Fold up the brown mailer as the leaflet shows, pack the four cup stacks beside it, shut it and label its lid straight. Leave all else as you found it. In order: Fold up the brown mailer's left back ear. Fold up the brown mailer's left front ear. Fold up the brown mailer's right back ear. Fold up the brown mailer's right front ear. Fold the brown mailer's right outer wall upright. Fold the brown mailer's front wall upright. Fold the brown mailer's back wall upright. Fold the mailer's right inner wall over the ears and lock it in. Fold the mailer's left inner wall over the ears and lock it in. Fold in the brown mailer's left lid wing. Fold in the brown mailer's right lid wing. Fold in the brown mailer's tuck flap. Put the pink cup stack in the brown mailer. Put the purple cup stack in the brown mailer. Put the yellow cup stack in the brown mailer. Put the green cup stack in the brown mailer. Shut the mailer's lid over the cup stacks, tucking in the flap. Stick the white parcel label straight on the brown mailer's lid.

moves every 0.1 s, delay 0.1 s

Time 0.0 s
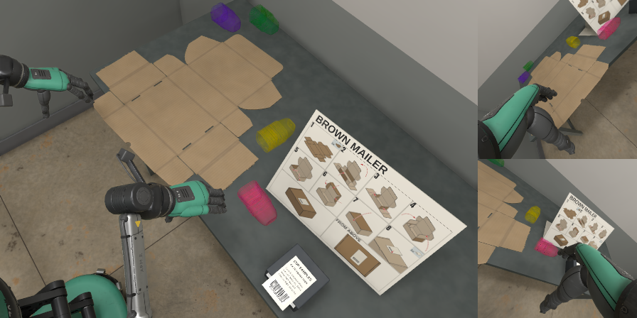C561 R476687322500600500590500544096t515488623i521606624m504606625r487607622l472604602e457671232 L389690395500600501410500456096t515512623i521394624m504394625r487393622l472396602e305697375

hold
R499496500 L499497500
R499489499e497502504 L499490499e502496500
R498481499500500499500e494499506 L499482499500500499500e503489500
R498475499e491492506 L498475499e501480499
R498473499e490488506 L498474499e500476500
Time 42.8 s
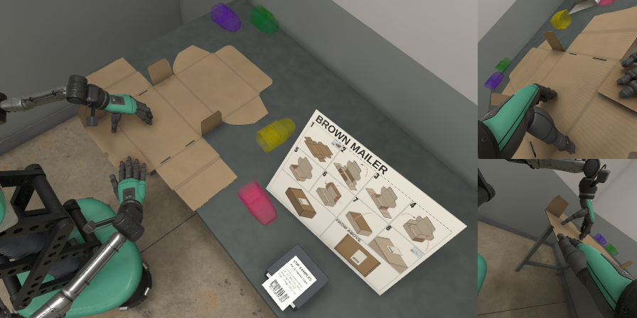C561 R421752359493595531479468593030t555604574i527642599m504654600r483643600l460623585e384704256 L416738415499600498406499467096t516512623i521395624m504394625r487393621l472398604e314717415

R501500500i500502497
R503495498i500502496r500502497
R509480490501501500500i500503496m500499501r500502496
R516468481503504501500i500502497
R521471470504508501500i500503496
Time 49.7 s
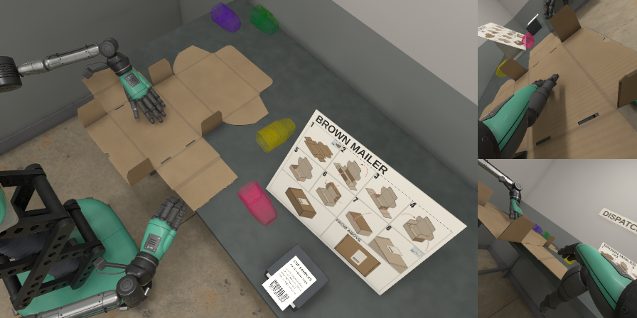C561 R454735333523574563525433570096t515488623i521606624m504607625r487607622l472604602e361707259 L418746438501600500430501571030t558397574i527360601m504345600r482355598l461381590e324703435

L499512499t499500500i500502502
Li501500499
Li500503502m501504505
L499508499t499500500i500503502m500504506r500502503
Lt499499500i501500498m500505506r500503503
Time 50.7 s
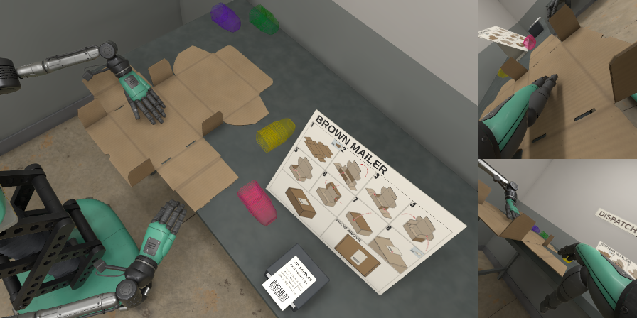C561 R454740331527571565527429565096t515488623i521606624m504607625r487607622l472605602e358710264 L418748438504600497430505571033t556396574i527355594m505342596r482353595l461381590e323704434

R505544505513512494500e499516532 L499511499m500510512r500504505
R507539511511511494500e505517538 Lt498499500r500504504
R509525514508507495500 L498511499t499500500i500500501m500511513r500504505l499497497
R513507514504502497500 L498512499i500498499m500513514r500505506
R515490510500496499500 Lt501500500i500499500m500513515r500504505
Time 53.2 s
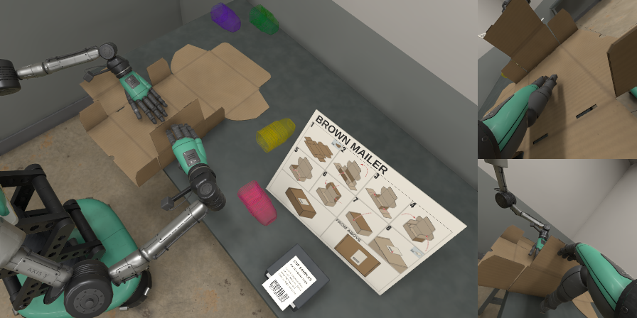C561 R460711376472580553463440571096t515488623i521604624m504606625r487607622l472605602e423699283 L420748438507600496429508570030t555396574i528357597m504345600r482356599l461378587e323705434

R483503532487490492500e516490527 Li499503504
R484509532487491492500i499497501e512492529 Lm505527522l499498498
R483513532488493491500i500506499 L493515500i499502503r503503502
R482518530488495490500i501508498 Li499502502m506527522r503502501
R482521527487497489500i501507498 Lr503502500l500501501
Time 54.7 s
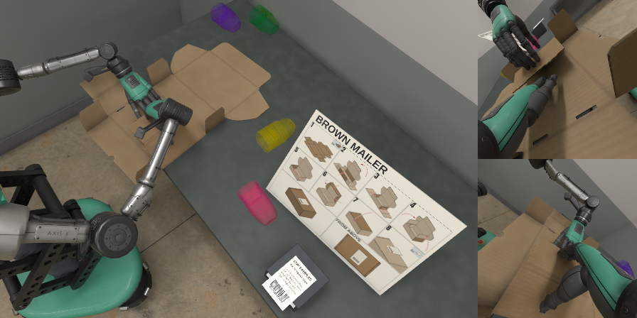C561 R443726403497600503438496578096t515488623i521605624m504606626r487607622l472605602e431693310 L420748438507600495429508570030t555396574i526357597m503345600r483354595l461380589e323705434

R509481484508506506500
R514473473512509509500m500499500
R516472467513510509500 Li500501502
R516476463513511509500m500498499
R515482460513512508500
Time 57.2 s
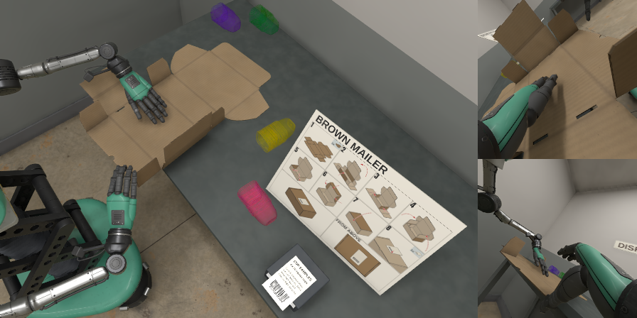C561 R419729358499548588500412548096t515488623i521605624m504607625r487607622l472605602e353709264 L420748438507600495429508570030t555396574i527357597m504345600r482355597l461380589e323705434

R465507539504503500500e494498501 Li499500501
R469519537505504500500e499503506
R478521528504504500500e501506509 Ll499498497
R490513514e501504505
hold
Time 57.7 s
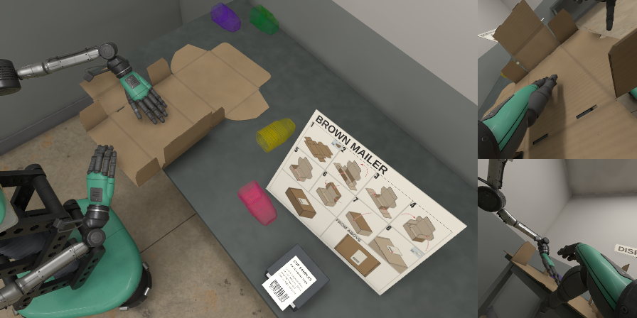C561 R402735376505541591503409541096t515488623i521605624m504607625r487607622l472605602e350709266 L420748438507600495429508570031t555396574i526356597m504345600r482355597l461379588e323705434

hold
hold
Li500500499
Li500501500m509531523
R501501501 Li500500499
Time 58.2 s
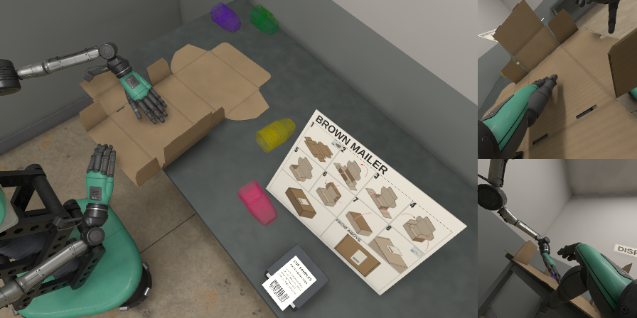C561 R402735377506541591503409541096t515488623i521605624m504607625r487607622l472605602e350709266 L420748438507600495429508570030t555396574i526357597m504345600r482355597l461380588e323705434

hold
Lm509530523
hold
Li500499498
R503501502500499500500 Li500499497
R512506506500497500500 Li500499497
R522511512500494500500 Li500498496
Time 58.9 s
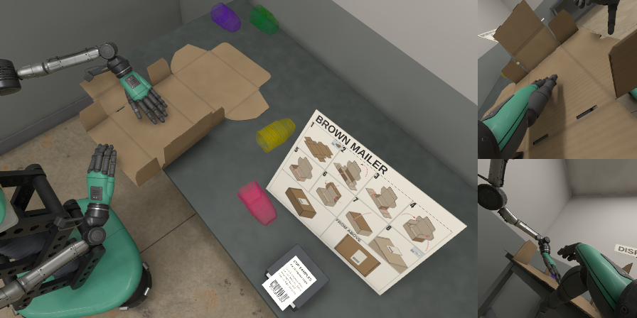C561 R403736378505540591502409540096t515488623i521605624m504607625r487607622l472605602e351709267 L420748438507600495429508570030t555396574i526357598m504346600r482355597l461380588e323705434

R522509519500495500500 Li501498495
R517504522499497500500 Li501497494m509529523
R510499522497498500500 Li501497494
R507496519494498500500 Li500500501
R504493513489497500500e528497488 Li500501503
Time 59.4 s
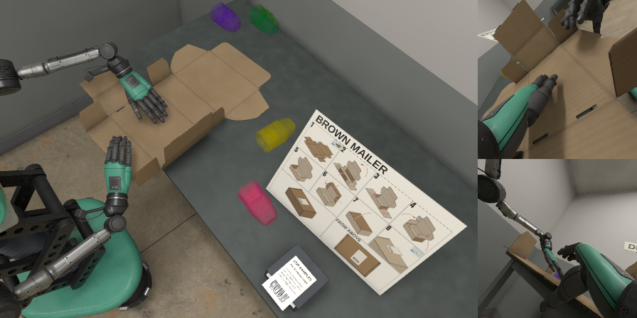C561 R411739387498543590499410543096t515488623i521605624m504607625r487607622l472605602e363716273 L420748438507600495429508569032t555396574i527354592m505345599r482354597l461379588e323705434

R502491508484495499500 Lr500501501
R501490506482494499500 Li499502503m508531524
R502490507482495498500
R503491508482496498500t497502501 Lr500501501
R505491507482498498500t496503501 Li500501501
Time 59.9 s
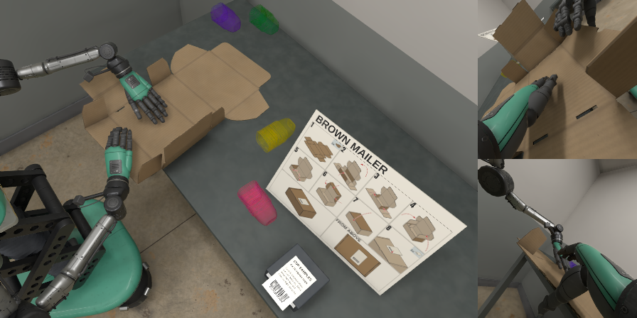C561 R411736390492567574493426567096t518485622i521605624m504607625r487607622l472605602e385711264 L420748438507600496428508569031t555396574i527356596m505345600r482355597l461379588e323705434

R507493505484501499500t496505501e566463496 Lr500501501
R507494505488504499500t495506502e533481502
R507494506490505499500t495505501e500505506 Li500500499
R508494506487506499500t494504501e486518512 Li500501500
R510495507484508499500t494504501e484523518 Ll500501501
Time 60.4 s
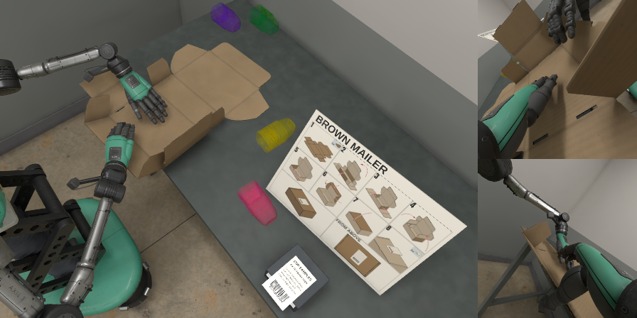C561 R413734392496583556497444583096t517488623i521605624m504607625r487607622l472605602e407700262 L420748438507600495429508569031t555396574i527356596m505345600r482355597l460379588e323705434

R512496507482509500500e488522524 Ll500498497
R513497507482509500500t495503500 Li500500501
R513497507483509501500t495504501
R514498507483510502500
R514498506484511503500
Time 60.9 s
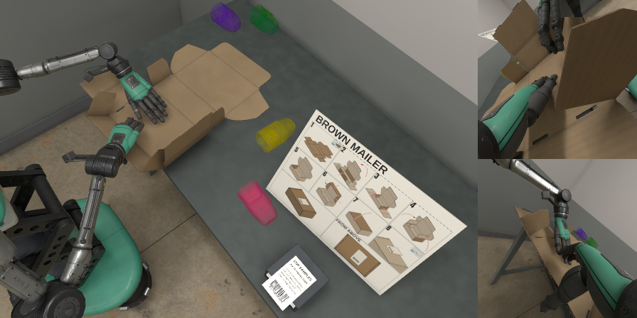C561 R418732393503596529512471595096t515489623i521605624m504607625r487607622l472605602e402710274 L420748438507600495428508569031t555396574i527356596m505345600r482355597l461379588e323705434

R513499505485512503500
R513500505485513503500t496502500
R514500505485513504500
R513501505486513505500 Lr500501502l499498497
R512501505487514506500 Li500501501
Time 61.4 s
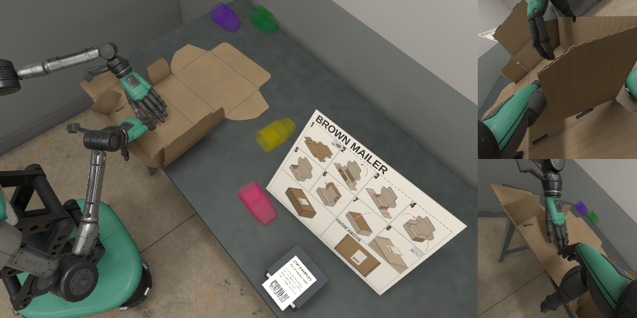C561 R424732394501600504536496593096t514489623i521605624m504607625r487607622l472605602e405714290 L420748438507600495428508569031t555396574i527356596m505345600r482355597l461379588e323705434

R511501504488514506500t498502500
R511501504488514507500
R511502504488513508500
R511502504488514508500t499502500
R510502504488514508500t500503500 Li499501501r500501500
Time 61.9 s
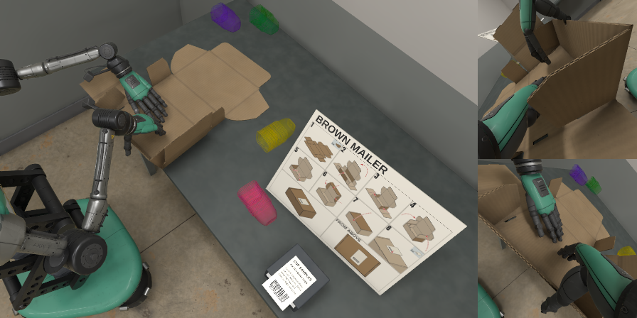C561 R429732395488598485557519580096t513488622i521605624m504607625r487607622l472605602e407714305 L420748438507600495428508569030t555396574i527356597m505345600r482355598l461380588e323705434

R509502504489514509500
R508502504490514510500t500503500e509490522 Lm507531524r500500499
R507502504490513510500t500503501e516486518 Lr501501500
R506502503493509507500t501502501e514489512
Rt502502501 Li500501501r500500501
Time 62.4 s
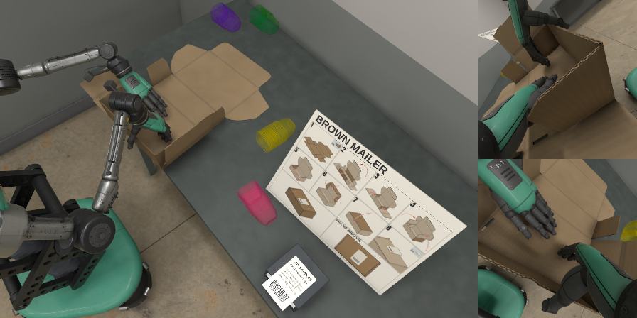C561 R432732396468591474570541559096t513490622i521605624m504607625r487607622l472605602e412709317 L420748438507600495429508569030t555396574i526357597m504345600r483355597l461380588e323704434

Lr500501501
R500500501499500501500t502502500 Lr500500501
hold
R500501502
hold
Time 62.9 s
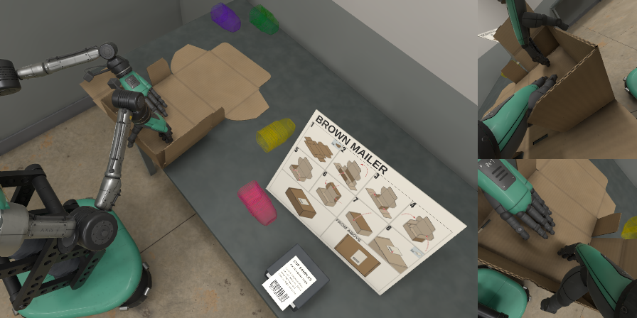C561 R432732396466590474570543557096t515491622i521605624m504607625r487607622l472605602e413708318 L420748438507600495429508569030t555396574i527357597m504345600r483355597l460379588e323705434

Rt501501501
Lr499500500
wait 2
Lr500500499
hold
Lr500501500
Rt501502500 Li500501502r500500501
Lm508531524
Ll500501501
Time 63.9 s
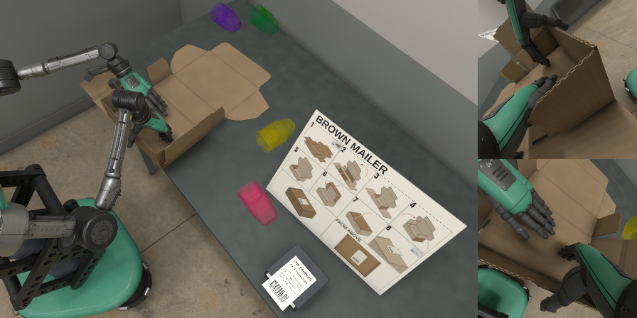C561 R432732396466590474570543557096t515490623i521605624m504607625r487607622l472605602e413708318 L420748438507600495429508569030t555396574i527356597m504345600r482355597l460379588e323705434

Li501500500l500498497
Li500500501r500499499
hold
hold
Lr500500499
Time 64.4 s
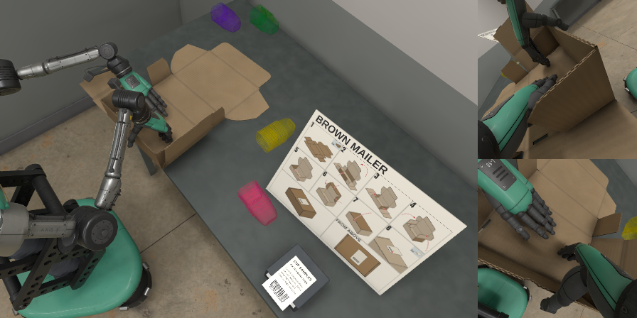C561 R432732396466590473570543557096t516491622i521605624m504607625r487607622l472605602e413708318 L420748438507600495429508569030t555396574i527356597m504345600r482354596l461379588e323705434

Li500501501
Li500501500
Li500501501r500500499
Li500500499
hold
Li500500498
Li500499498r500499498
Li500499498r500499497
Li500499497r500499497
Li500499496r500499497
Li500498495r500499496
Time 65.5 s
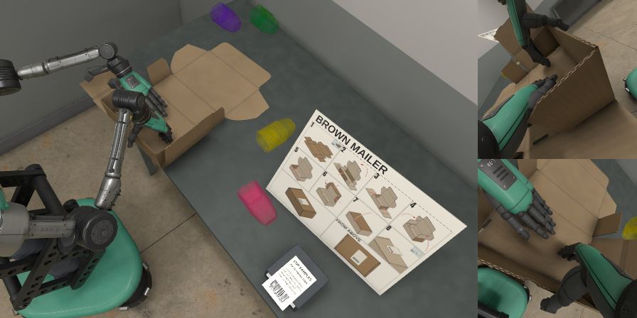C561 R432732396466590473570543557096t516491622i521605624m504607625r487607622l472605602e413708318 L420748438507600495429508570030t555396574i527357598m504346601r482356599l461379588e323705434

Li500498495r500498496
Li500499498r500499499
Li500500501r500500502
Li500500502
Li500501503l500501501
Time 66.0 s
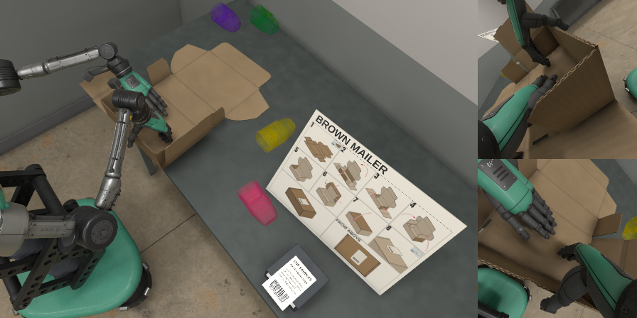C561 R432732396466590473570543557096t516491622i521605624m504607625r487607622l472605602e413708318 L420748438507600495429508569031t555396574i527355594m504345600r482354596l461379588e323705434

Lr500501501l499498497
hold
Li500501501
hold
hold
hold
hold
hold
hold
Rt500501501
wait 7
Ll500501501
Rt501502500 Ll500498497
hold
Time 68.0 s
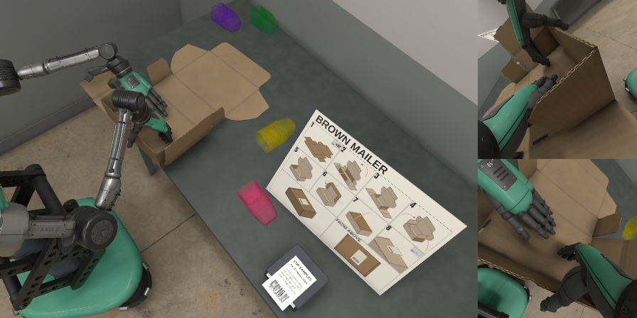C561 R432732396466590473570543557096t515490623i521605624m504607625r487607622l472605602e413708318 L420748438507600495429508569030t555396574i527356596m504345600r482355597l461380589e323705434

hold
Rt501502501
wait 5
Rt501502500
hold
hold
R501501501t500502501
hold
hold
hold
hold
Rt501502500
Ll500501501
Ll499498497
Rt500502501
hold
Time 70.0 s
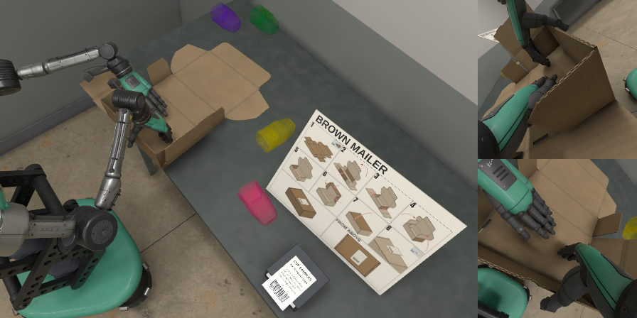C561 R432732396466590473570543557096t516490623i521605624m504607625r487607622l472605602e413708318 L420748438507600495429508569030t555396574i527356596m504345600r482355597l460380589e323705434

hold
hold
Rt501503500
Rt501502500
hold
Rt500502501
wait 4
Rt500502500
R501501501 L493515500
R500501500 L492515499 B502500500
R497501498 L490515497 B504500500
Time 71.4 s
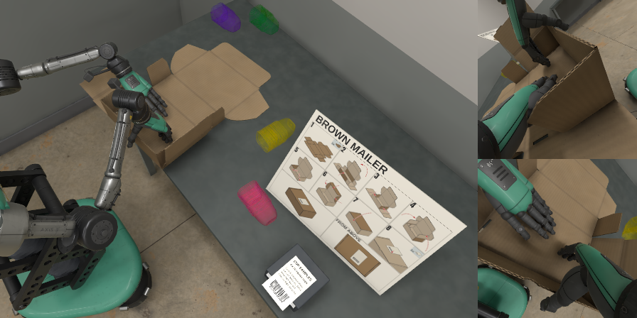C561 R432732396466590473570543557096t516491623i521605624m504607625r487607622l472605602e413708318 L420748438507600495429508569030t555396574i527356596m504345600r482355597l460379588e323705434

R496501497 L488515496l500501501 B507500500
R495501496 L487515495l500498497 B509500500
R493501495 L485515493 B511500500
R491501494 L484515492 B512500500
R490501493 L483515492 B514500500
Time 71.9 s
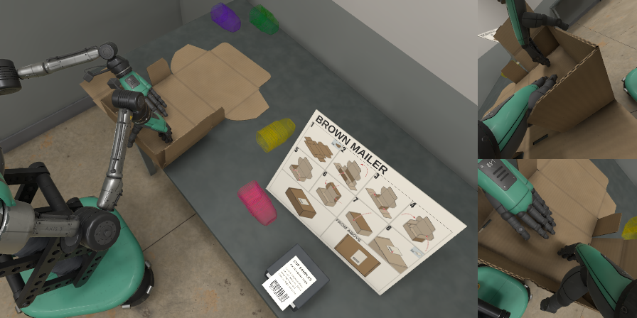C561 R432732396466590473570543557096t516491623i521605624m504607625r487607622l472605602e415710318 L420748438507600496428508569030t555396574i527356596m504345600r482355597l461380589e322706436

R489501491 L482515491 B515500500
R489501491 L481515490 B516500500
R488501491 L481515490 B516500500
R488501491 L481515490 B516500500
R489501491 L481515490i500501501 B516500500
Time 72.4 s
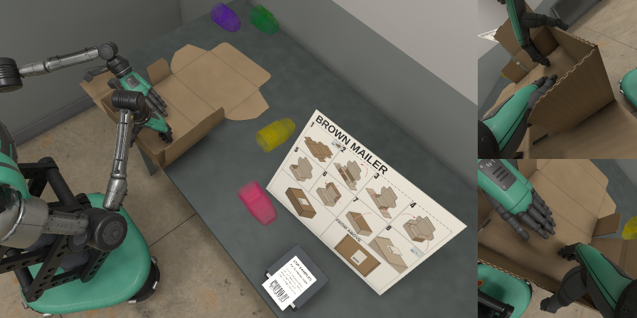C561 R432732396466590474570543557096t516491623i521605624m504607625r487607622l472605602e418712319 L420748438507600496429508570030t555396574i527356596m504345600r482355597l461379588e321708440

R489501492 L482515491 B515500500
R490501492 L483515492 B514500500
R491501493 L484515492 B513500500
R492501494 L484515493 B512500500
R494501495 L486515495 B510500500
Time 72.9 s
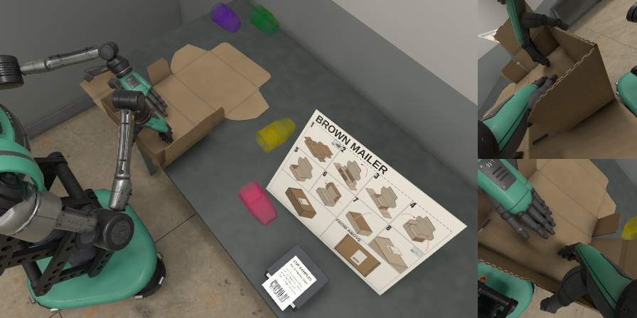C561 R432732396466590473570543557096t516491623i521605624m504607625r487607622l472605602e422714319 L420748438508600495429509570030t555396574i527356597m505345600r482355597l461379588e321709443

R496501496 L488514496 B507500500
R497501498 L490514497 B505500500
R498501499
hold
hold
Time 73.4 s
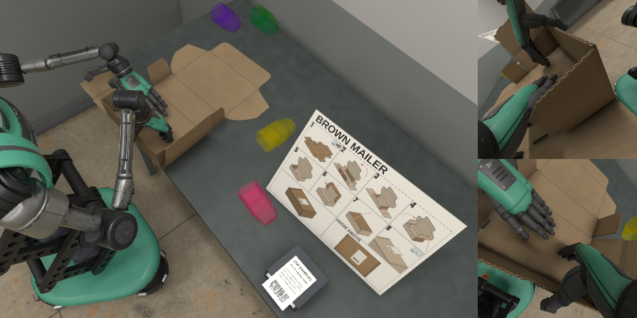C561 R433732397466590473570543557096t516491623i521605624m504607625r487607622l472605602e424715319 L420748438508600495429509570030t555396574i527356596m505345600r482355597l461379588e321709445

Rt499502500 Lm506530524l500501501
Li499501502l499498497
hold
Rt500501501 Lm506531524
Li499502502
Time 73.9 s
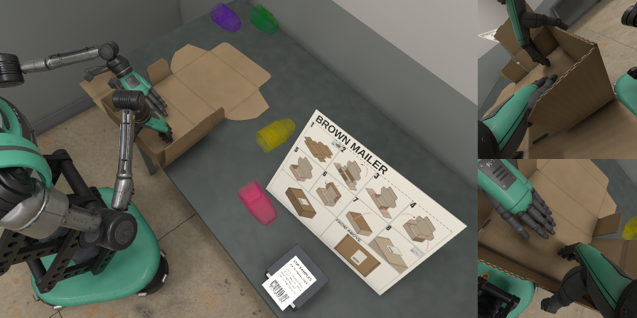C561 R432732396466590473570543557096t515492622i521605624m504607625r487607622l472605602e424715319 L420748438507600495429509570031t555396574i527356597m505345600r482355597l461380589e320709445

Rt500501501 Li499503503
L494514500r500501501
Li500501501
R501501501 Ll500498497
R501503501
R501506501t501503501
R501507501
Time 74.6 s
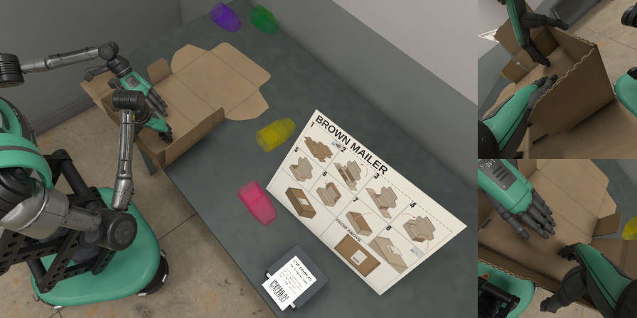C561 R432733396466590473570543557096t515489623i521605624m504607625r487607622l472605602e423715319 L420748438507600495429509570030t555396574i527356597m505345600r482355597l461379588e320709445

R501507501
R501508501
R500509500
R500508500
R500508500 Li500502501
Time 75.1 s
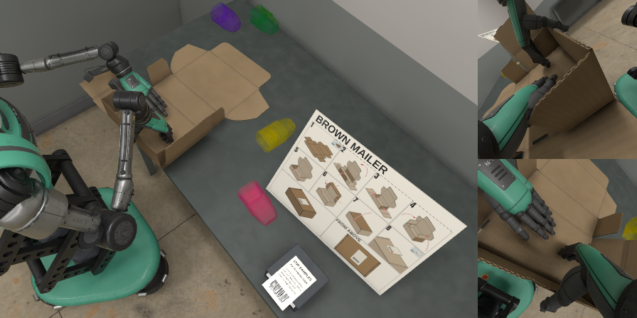C561 R433733397466591474570543557096t515489623i521605624m504605625r487607622l472605602e423715319 L420748438507600495429509570030t555396574i527356597m504345600r482355597l461380588e320709445

Rm501502501 Lm506531524
hold
Li500501501
R500510500t500502500 Li500500501
hold
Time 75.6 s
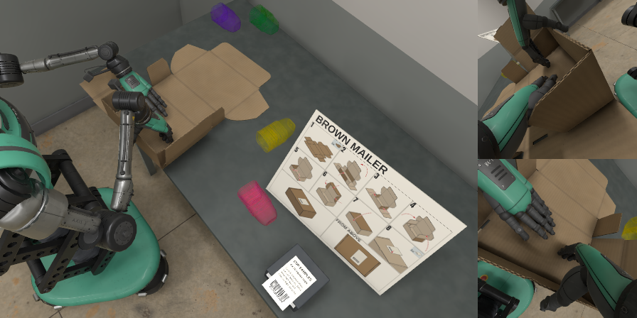C561 R433733397467591474571542557096t516490623i521605624m504605625r487607622l472605602e423715319 L420748438507600495429509570030t555396574i526357596m504345600r482355597l461380588e320709445

Rm500503500
Rm500504500 Li501502502r501501501
L495511500506502509500
Rm501505500 L496492498507500512500
L496471498508498514500
Rt499502501m501506500 L493459508503495511500i500499500m507527520r500499500
